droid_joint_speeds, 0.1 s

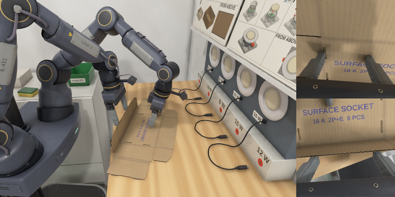R joints -52 40 -8 105 -25 46 71, 378 58 65, 19 -3 -98, -14 -99 0, 100. L joints -8 52 8 77 -25 73 19, 504 110 16, -24 3 -97, -15 -99 0, 75. Torso joints 480. Base. Camera 538 -608 517, -7 87 -49, 100 7 -1

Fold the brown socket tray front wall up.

[0.07, 0.15, -0.10, -0.13, -0.13, -0.12, -0.03, 0.09, 0.00, 0.00, 0.00, 0.00, 0.00, 0.00, 0.00, 0.32, 0.000, 0.000, 0.000, 0.00]
